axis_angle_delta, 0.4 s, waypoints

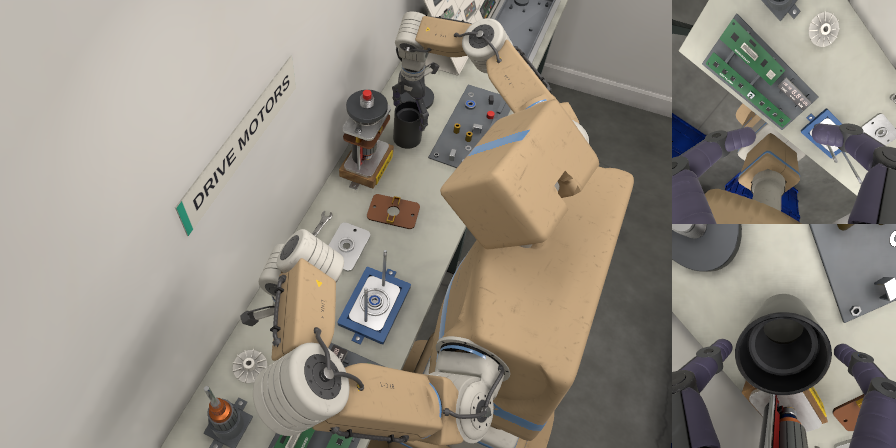R 429 -553 99, 0 0 -100, -87 49 0, 97, tips 0 -58 146, 0 56 147. L 330 235 316, 0 0 -100, 72 -69 0, 47, tips 0 32 130, 0 -32 130. Base. Camera 22 613 1388, 28 -49 -83, -89 -44 -4

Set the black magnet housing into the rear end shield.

right position: 0.0 0.0 0.1; gripper: 8.9; thumb: 0.0 0.6 0.0; index: 0.0 -0.5 0.0
left position: 0.0 0.0 0.0; thumb: 0.0 0.1 -0.1; index: 0.0 0.0 0.0
base: 0.0 0.0 0.0
